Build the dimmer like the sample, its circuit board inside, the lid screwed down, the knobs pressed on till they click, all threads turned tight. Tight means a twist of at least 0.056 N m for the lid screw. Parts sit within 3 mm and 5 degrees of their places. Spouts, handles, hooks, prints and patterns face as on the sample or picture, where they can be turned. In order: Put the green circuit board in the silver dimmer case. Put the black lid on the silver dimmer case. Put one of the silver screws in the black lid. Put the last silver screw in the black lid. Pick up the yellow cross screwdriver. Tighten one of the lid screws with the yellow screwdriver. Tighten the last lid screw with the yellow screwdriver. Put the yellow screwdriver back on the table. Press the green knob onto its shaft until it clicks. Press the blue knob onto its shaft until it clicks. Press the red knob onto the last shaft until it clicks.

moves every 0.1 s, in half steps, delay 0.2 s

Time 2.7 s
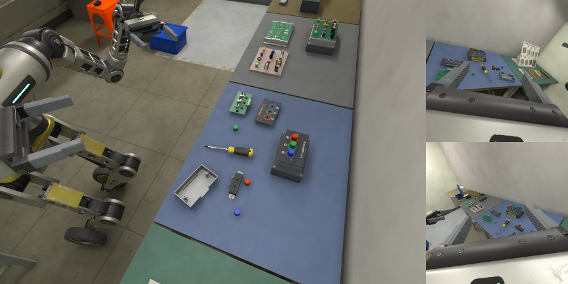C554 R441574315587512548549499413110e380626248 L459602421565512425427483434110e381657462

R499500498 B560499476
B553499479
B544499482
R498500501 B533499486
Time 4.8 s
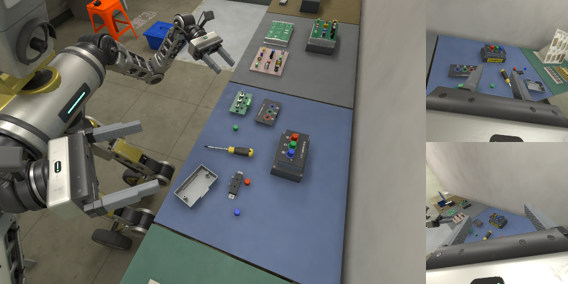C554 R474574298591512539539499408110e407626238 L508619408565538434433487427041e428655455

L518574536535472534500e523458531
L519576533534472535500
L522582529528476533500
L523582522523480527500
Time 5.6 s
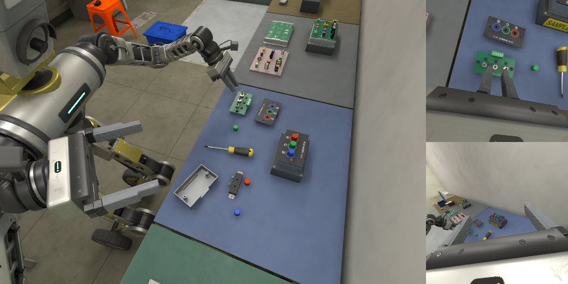C554 R474574298592512539539499408110e407626238 L517651419553582479463500407019e436643464

L500500500500500500500
hold
L502500499
L509504496
L518512492
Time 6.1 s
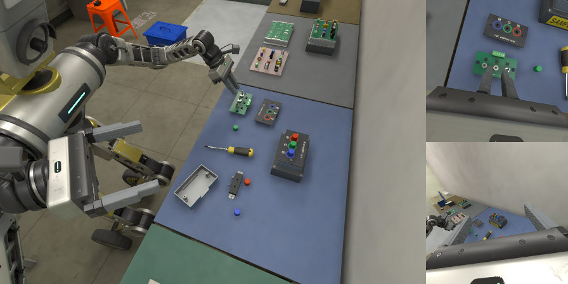C554 R474574298592512539539499408110e407626238 L518653419553582479463500407019e435643464

L523528492
L521540493
L514542496
L505536498e489516490
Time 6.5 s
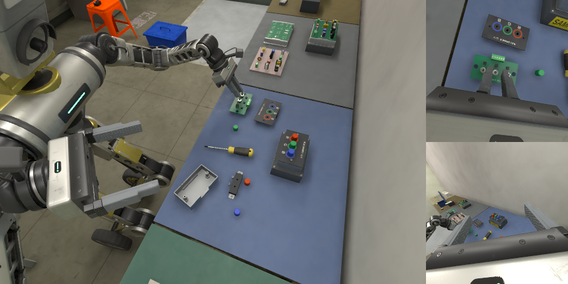C554 R474574298592512539539499408110e407626238 L521657418553582479463500407019e437644462

L500526500e488514492
L500520500
L500510500
hold
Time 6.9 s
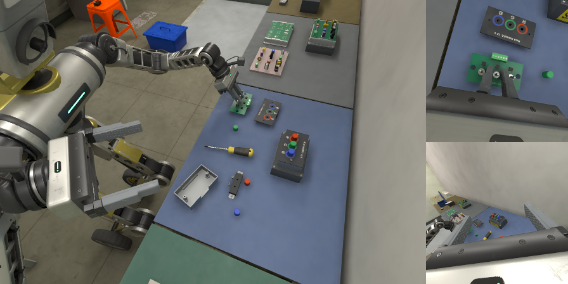C554 R474574298591512539539499408110e407626238 L523664417553582479463500407019e435647460

hold
L500500500500500500487
hold
hold
hold
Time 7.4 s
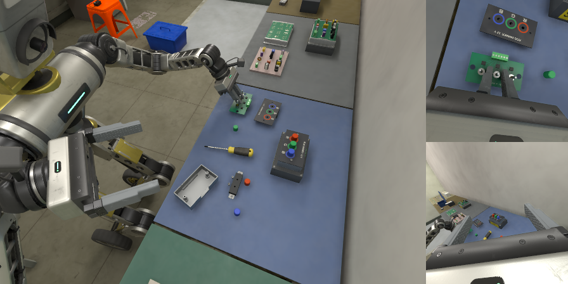C554 R474574298591512539539499408110e407626238 L523665417553582479463500407014e435648460

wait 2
L500484500
L498466496
L489450476500502500500
L477446449500506500500
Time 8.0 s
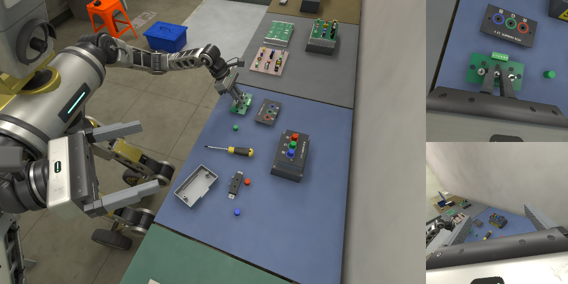C554 R474574298591512539539499408110e407626238 L522664417553582479463500407012e435647460

L464458420500508500500
L455478395500508500500e532518459
L450490386500510500500e531526448
L448494385500514500500e533524443
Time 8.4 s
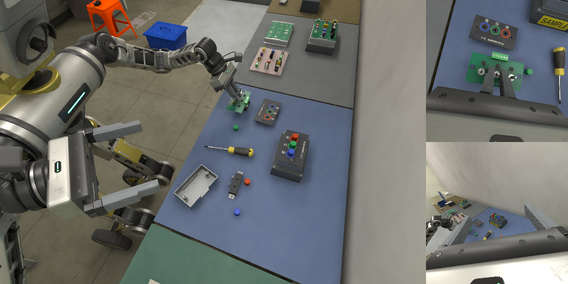C554 R474574298592512539539499408110e407626238 L518654407553582477460500408012e441646458

L448496385498514501500e538506454
L450498384498514501500e545490464
L450498386500516500500e551482462
L449500387500516500500e554482454
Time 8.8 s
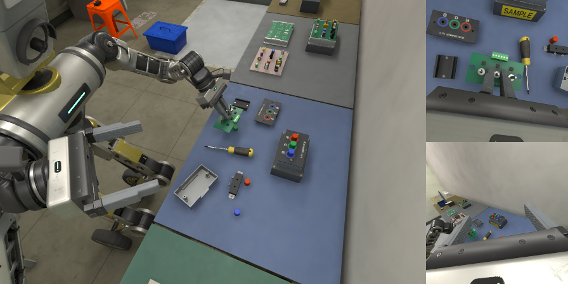C554 R474574298592512538539499408110e407626238 L507652383551582473452500412012e448650447

L448502385498514501500e557474448
L449504387498514501500e557470441
L449508387498512501500e554470429
L449512387500510500500e547472419
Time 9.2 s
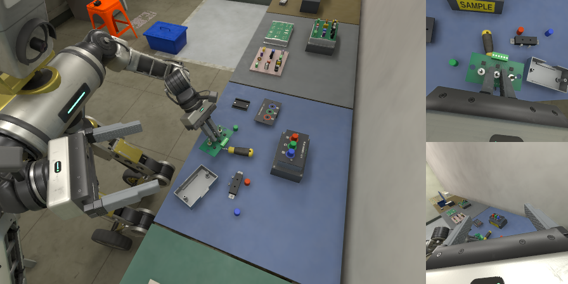C554 R474574298592512538539499408110e407626238 L496652359548582468443501418012e460645437

L451518393500508500500e539472416
L457524405498506501500e525482425
L471528436498504501500e507498448
L484526465
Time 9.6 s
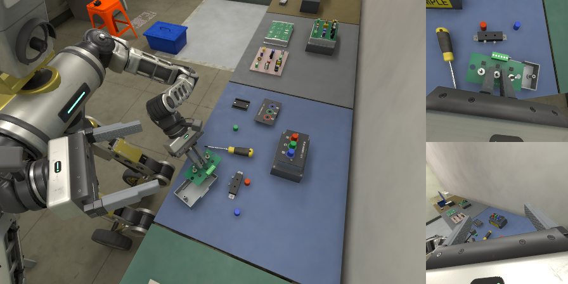C554 R474574298592512538539499408110e407626238 L485655335545582464437501422012e470639420

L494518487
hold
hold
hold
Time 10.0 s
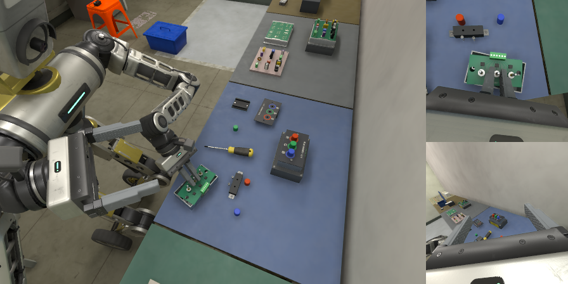C554 R474574298592512539539499408110e407626238 L481660326544582463436500423012e470639413

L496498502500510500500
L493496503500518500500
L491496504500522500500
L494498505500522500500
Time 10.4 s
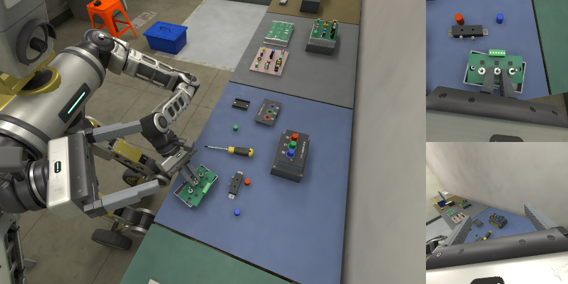C554 R474574298591512539539499408110e407626238 L481660326543582462434500425012e470639414

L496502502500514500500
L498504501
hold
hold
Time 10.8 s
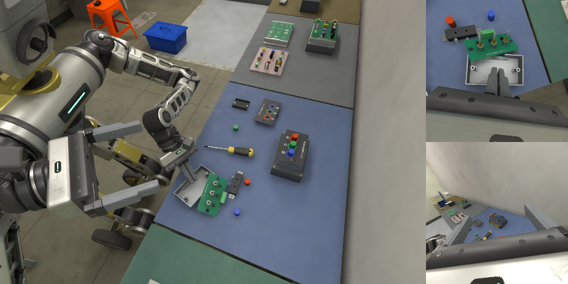C554 R474574298591512539539499408110e407626238 L479660327538582456424500435002e471638418

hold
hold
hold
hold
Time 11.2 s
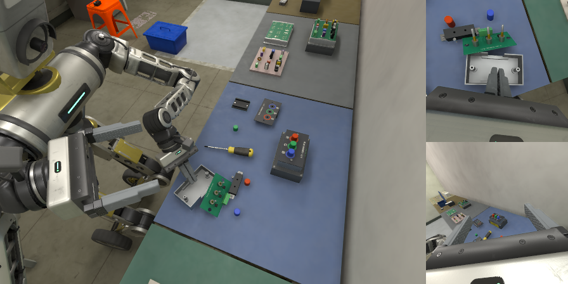C554 R474574298591512539539499408110e407626238 L479660327537582456424500435002e471638418

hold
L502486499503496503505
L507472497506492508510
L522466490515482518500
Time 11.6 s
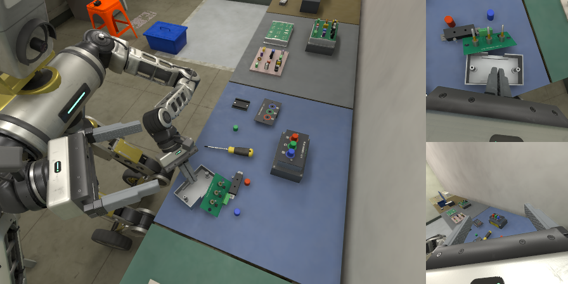C554 R474574298591512539539499408110e407626238 L479660327537582457424500435002e471638418

L534470487521472526508e526452431
L537476481525466530500e531430429
L540486482527466530500e527422433
L543494478527466530500e519422434
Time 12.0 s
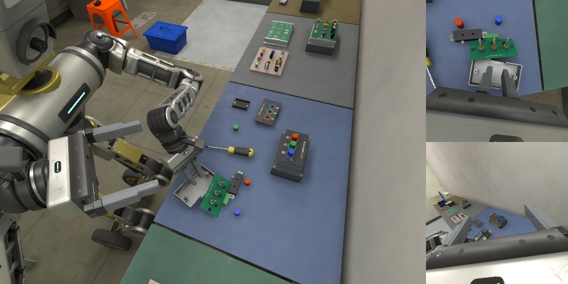C554 R474574298592512538539499408110e407626238 L484654325530591472435498424020e474632409

L545496477524468529500e510426434
L541498479516476521500e503442448
L532500483509486511500e497466464
L518502492
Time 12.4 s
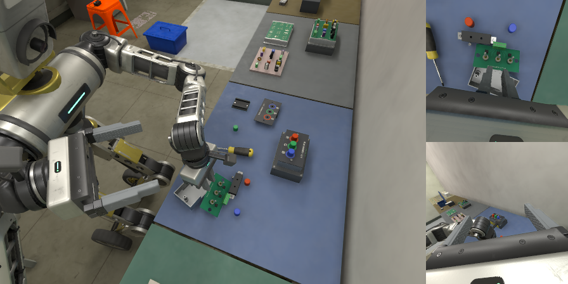C554 R474574298592512538539499408110e407626238 L493652320514599495455502411020e479616394

L507500497
hold
hold
L504516500
L506532499
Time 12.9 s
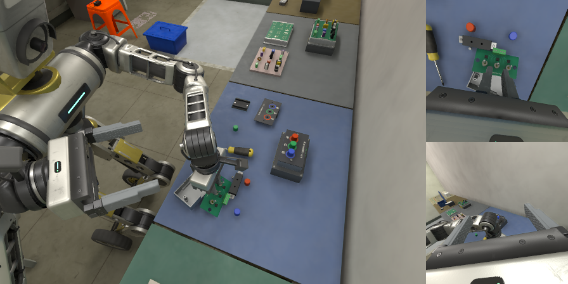C554 R474574298592512538539499408110e407626238 L496652318511599498458503409020e478611389

L506544499501498502500
L504544498
L502536499
L500526500
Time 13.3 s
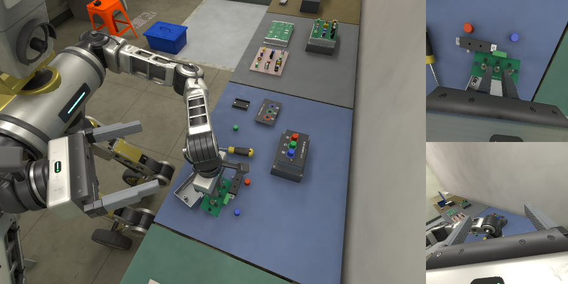C554 R474574298591512539539499408110e407626238 L498658318511599499459503409020e478614389

L500514500
hold
hold
L500500500500500500486
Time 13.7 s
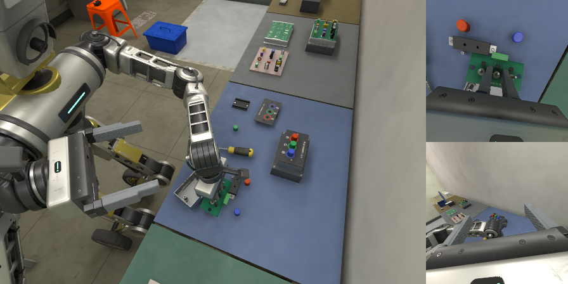C554 R474574298591512539539499408110e407626238 L498664318510599499459503409020e477617389

hold
hold
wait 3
L500488500
L500474500
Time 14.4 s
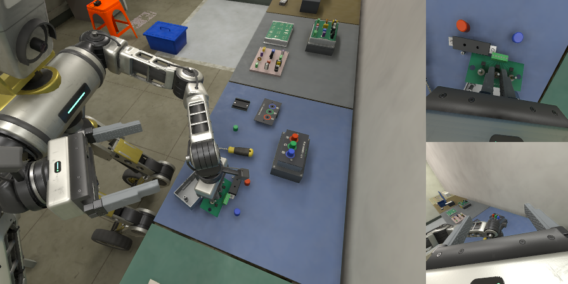C554 R474574298591512539539499408110e407626238 L498664318510599499459503409012e477617389

L500464500
L498460501499502498500
L491462504494506492500
L482466508490510483500
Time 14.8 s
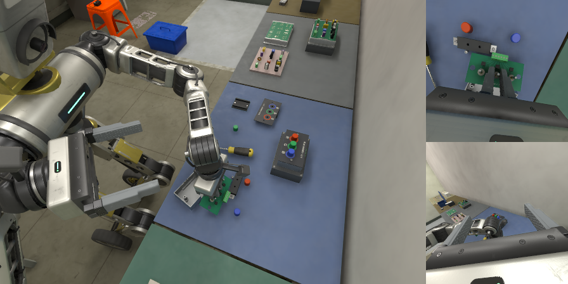C554 R474574298591512539539499408110e407626238 L498658318511599499459503409012e477614389

L472480515485518472500
L462492517480522465500
L456502520475524465500
L455506518474524466500
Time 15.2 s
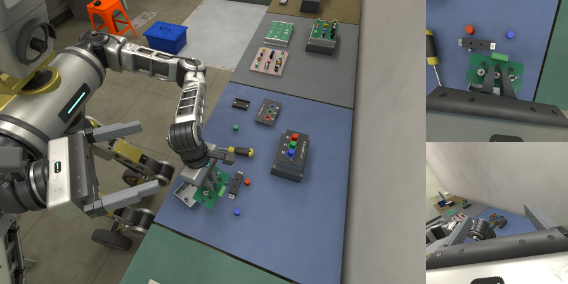C554 R474574298591512539539499408110e407626238 L493652320526596488451502413012e480613396

L455518518476522471500
L457528517481518478500
L470532511490510487500
L485530505
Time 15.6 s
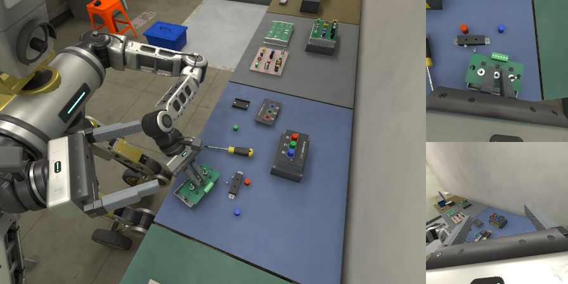C554 R474574298591512539539499408110e407626238 L485654324542585468439500421012e480619411

L495518502
hold
L500500500
hold
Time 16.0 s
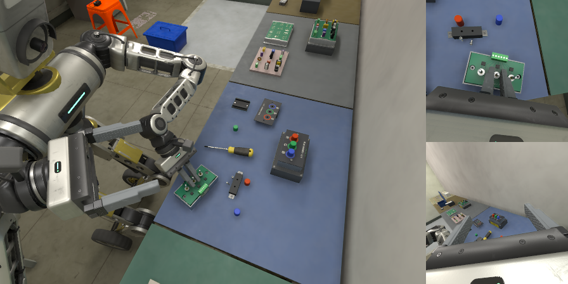C554 R474574298591512539539499408110e407626238 L481660326545581462435500424012e478623415

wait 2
L502500499498500501500
hold
L501502502
L498504501
L500506500
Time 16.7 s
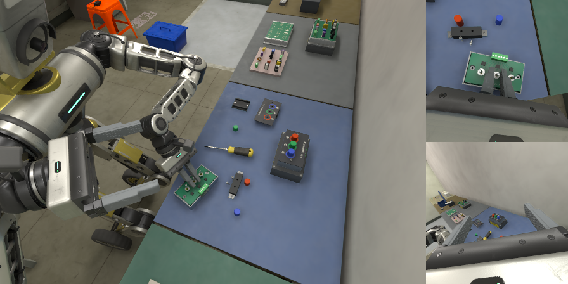C554 R474574298591512539539499408110e407626238 L481660325545581462435500424012e478623415

L500506500
L500506500
hold
hold
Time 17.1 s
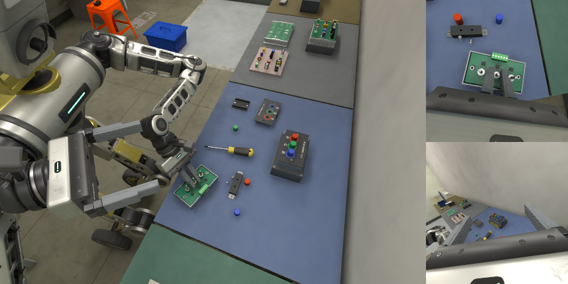C554 R474574298591512539539499408110e407626238 L481661325545581462435500424012e478624415

hold
L500506500
L500514500
L500520500
L501518502
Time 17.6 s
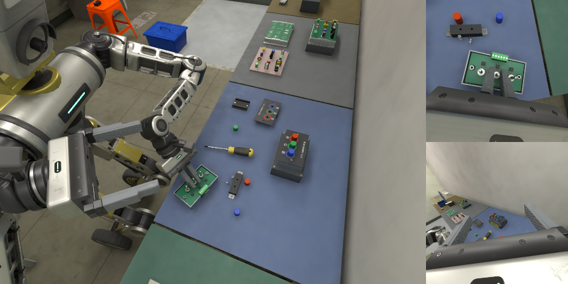C554 R474574298591512539539499408110e407626238 L481662325545581462435500424012e478624415

L501510502
hold
hold
L499502498500500500510
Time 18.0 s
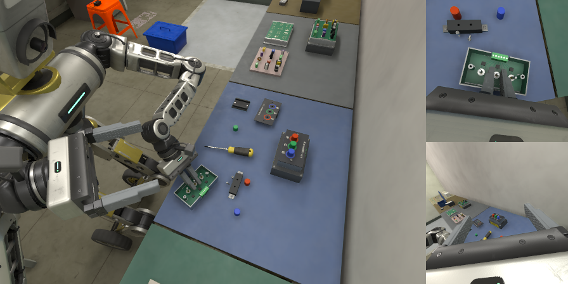C554 R474574298591512539539499408110e407626238 L481665326545581462435500424012e477626416

L499502498500500500506
hold
hold
hold
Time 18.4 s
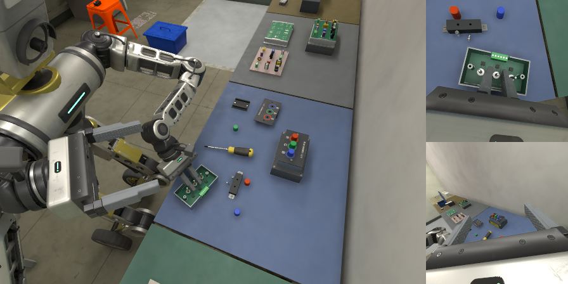C554 R474574298591512539539499408110e407626238 L481666325545581462435500424018e477626415

hold
L501486502
L501472502
L500458500
L501452502500498500505
L516446517500490500500
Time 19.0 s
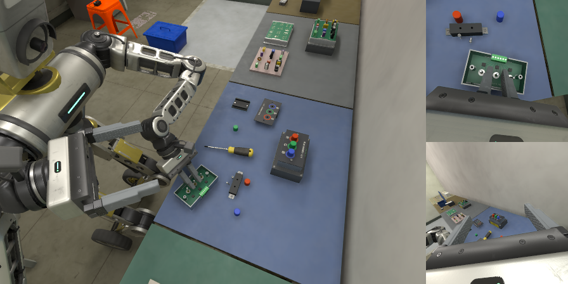C554 R474574298591512539539499408110e407626238 L481662326545581462435500424018e478625416

L536446536501478502509
L553460555501468502500
L564478568502460504510
L566492573503456503500
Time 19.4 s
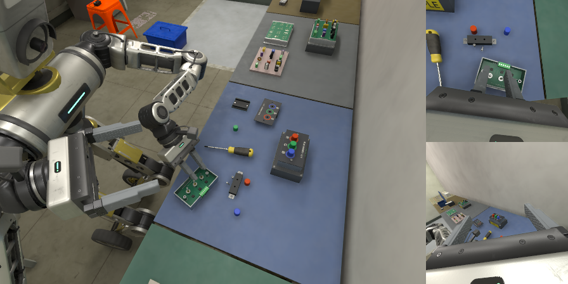C554 R474574298591512539539499408110e407626238 L486651331548581467444500417031e479620417

L563494570503452503509
L559496568501450502500
L558498564501450502510e499490518
L555500563502448504500e504474518
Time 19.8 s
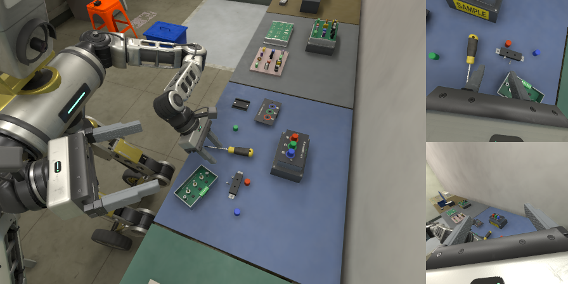C554 R474574298591512539539499408110e407626238 L500648345554583485474500403050e479618423

L552498562500448504510e506462513
L550500563500448504500e505464511
L550500561499448503510e503468512
L549500559499448503500e503472503
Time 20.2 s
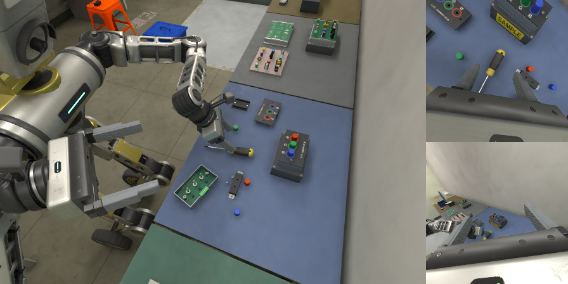C554 R474574298592512539539499408110e407626238 L511648359553584506512500401070e479613427

L549502559499448503506e503470503
L550502561499448503500e503478501
L550502563499450503500
L550506563497450503500
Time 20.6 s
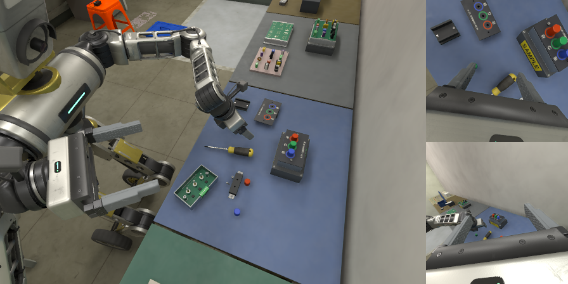C554 R474574298592512539539499408110e407626238 L522649372545586525548500412086e480607428

L551508565497452503500
L556510569499456503500
L559514572498458501500
L561524571498464501500
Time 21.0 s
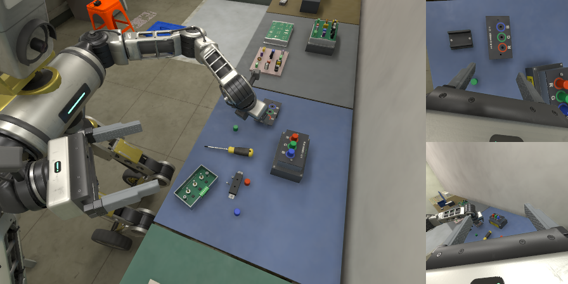C554 R474574298592512539539499408110e407626238 L533650385532587537576500435086e480606428

L557530567498474501500
L542532549500486500500
L525528530
L510518513501500497500
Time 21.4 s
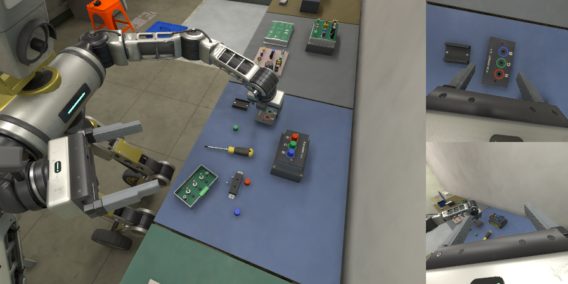C554 R474574298592512538539499408110e407626238 L545655400521588543589501455086e481607426

hold
hold
hold
L506506508
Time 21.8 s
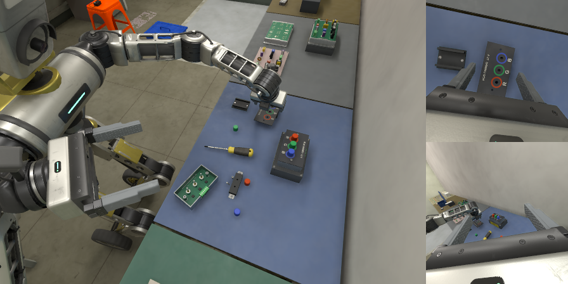C554 R474574298592512539539499408110e407626238 L547658403521588543590500456086e481608426

L510514517
L507526516
L503530507
L503528501
L500522500
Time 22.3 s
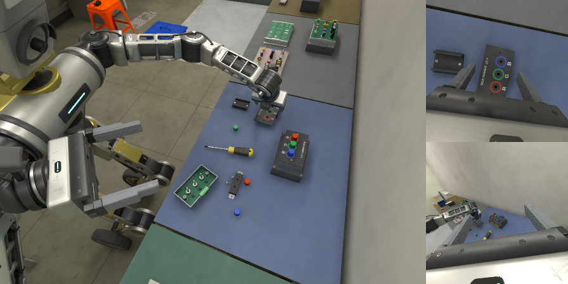C554 R474574298591512539539499408110e407626238 L549661405521588543590500456086e480609426

L500512500
hold
hold
L500500500500502500480
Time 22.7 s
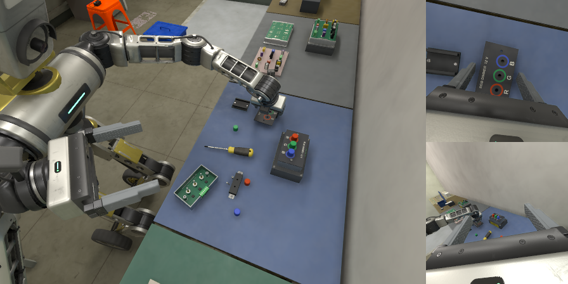C554 R474574298591512539539499408110e407626238 L549666405521588543590500456086e480611426

hold
L500500500500500500500
hold
L500500500500500500494
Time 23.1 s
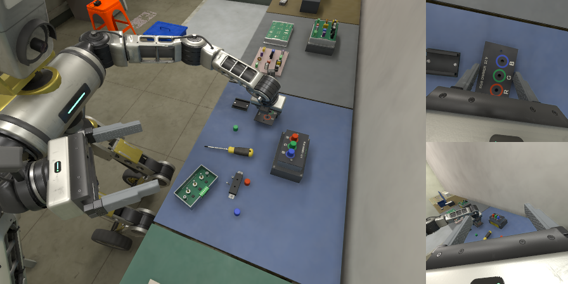C554 R474574298591512539539499408110e407626238 L549666405521588543590500455071e480611426

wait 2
L500484500
L499466498500502500500
L492448486500516500500
L481448473500532500500
L470460459500546500500
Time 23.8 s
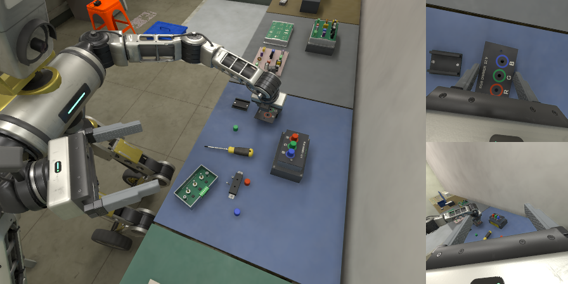C554 R474574298591512539539499408110e407626238 L549661405522588543589500454071e480610426

L466478450500552500500
L465490448500556500500
L466494450501558502500
L468496453501558502500
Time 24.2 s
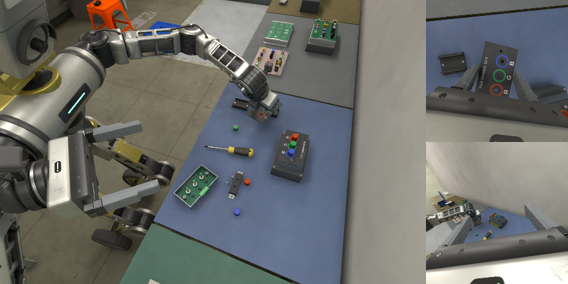C554 R474574298591512539539499408110e407626238 L542654396536587533568500427071e479607434

L470496454498558501500
L471498456498560501500
L472498458500560500500
L470498459500560500500
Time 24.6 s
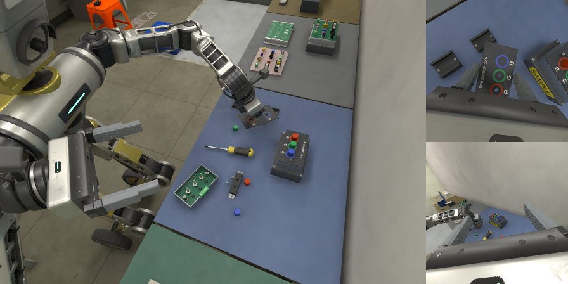C554 R474574298591512539539499408110e407626238 L536653386546588515531500405071e476607440

L470496459500560500500
L470496459500560500500e489494520
L470498459500560500500e490494518
L470498459500562500500e491498515
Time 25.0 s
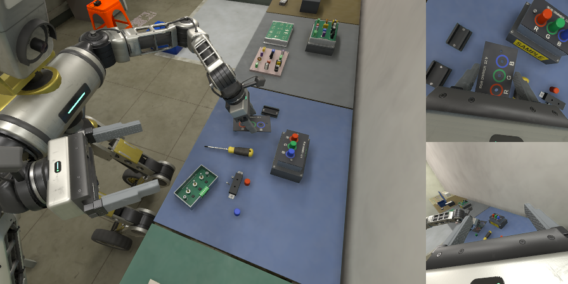C554 R474574298591512539539499408110e407626238 L529653377548588494487500401071e473607446

L469500461500562500500e494496511
L469498461500562500500e495498509
L467498462500560500500
L467498462498560501500
